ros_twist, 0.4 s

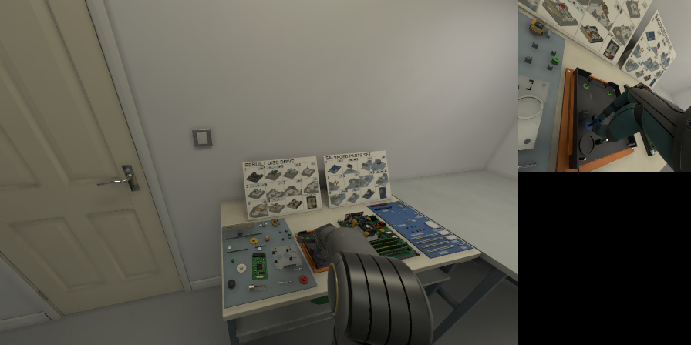R 446 -181 43, 1 -1 -100, 78 -62 2, 2, tips 13 28 104, 13 49 105, 6 37 54. Base. Camera 29 142 629, 87 -16 -46, -18 -98 0

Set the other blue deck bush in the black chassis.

twist: {linear: {x: -0.001, y: -0.001, z: -0.025}, angular: {x: 0.00, y: 0.00, z: 0.00}}
gripper: {position: 0.000}
thumb: {thumb_x: 0.000, thumb_y: 0.000, thumb_z: 0.000}
index: {index_x: 0.000, index_y: 0.000, index_z: 0.000}
middle: {middle_x: 0.000, middle_y: 0.000, middle_z: 0.000}
cmd_vel: {linear: {x: 0.000, y: 0.000}, angular: {z: 0.000}}
